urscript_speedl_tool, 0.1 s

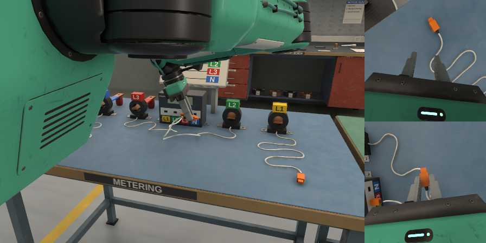R 21 307 835, 37 93 -7, -17 0 -99, 17. L -360 332 865, -32 93 -18, -50 0 86, 36. Base. Camera 419, 0 37 93, 100 1 0

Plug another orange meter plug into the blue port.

speedl(in_tool([-0.093, -0.154, -0.024, 0.58, 0.03, -1.50]), a=5) # right
rq_move(255) # right
speedl(in_tool([0.147, 0.094, 0.109, 0.58, 0.00, -1.48]), a=5) # left
rq_move(172) # left
set_base([0.000, 0.000, 0.00])
